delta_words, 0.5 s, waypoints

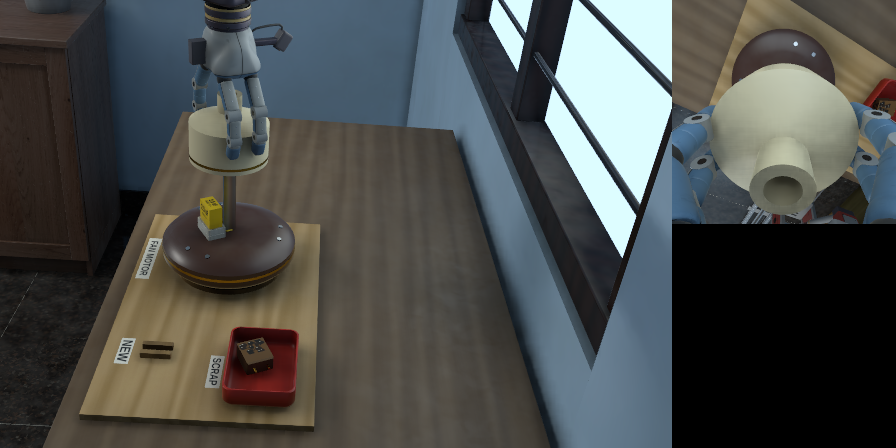R -116 466 985, 1 100 0, 49 0 -87, 98, tips 18 -58 147, 18 57 147, -18 57 147, -18 -57 147. Camera 1523, 4 53 85, 100 -7 0

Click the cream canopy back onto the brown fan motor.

R down 75 tipleft 1 close 15t500541496i500438486m500439486r500563485
